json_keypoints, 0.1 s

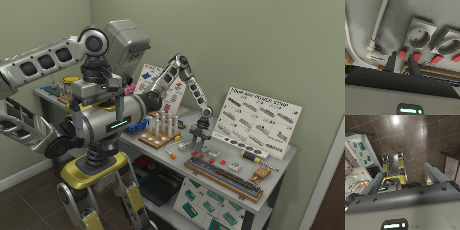R 282 -192 471, 0 0 -100, 0 -100 0, 110. L 178 449 30, 1 -35 -94, 100 4 0, 31. Base. Camera 775 -522 793, -55 70 -45, 77 64 5
{"right": {"points": [282.3, -192.0, 591.1, 282.4, -127.0, 471.1, 282.4, -257.0, 471.1]}, "left": {"points": [177.1, 491.2, 142.5, 204.0, 450.5, 29.9, 152.7, 448.4, 30.1]}, "base": [0.0, 0.0, 0.000]}

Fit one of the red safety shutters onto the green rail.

{"right": {"points": [282.2, -192.1, 591.1, 282.3, -127.2, 471.1, 282.4, -257.2, 471.1]}, "left": {"points": [177.0, 490.9, 132.3, 204.0, 450.5, 19.7, 152.7, 448.4, 19.8]}, "base": [0.2, 0.0, 0.000]}
